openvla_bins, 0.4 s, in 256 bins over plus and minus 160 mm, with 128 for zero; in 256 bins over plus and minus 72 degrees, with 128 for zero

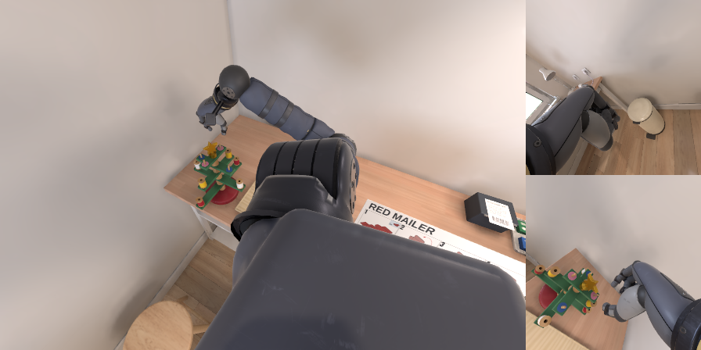R -153 -149 668, 8 45 89, -92 -31 24, 22, tips 15 21 124, 15 72 126, 7 43 74, -10 40 66, -21 39 60. L -405 701 299, -25 62 74, 96 8 27, 0, tips 21 -44 80, 18 -48 125, 6 -43 74, -10 -40 66, -22 -39 60. Base. Head -71 52. Camera 785, 0 -61 -79

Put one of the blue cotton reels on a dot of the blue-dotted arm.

178 95 184 120 138 148 58 128 128 128 128 128 128 128 128 128 128 128 128 128 128 128 128 128 128 128 128 128 0 128 128 128 128 128 128 128 128 128 128 128 128 128 128 128 128 128 128 128 128
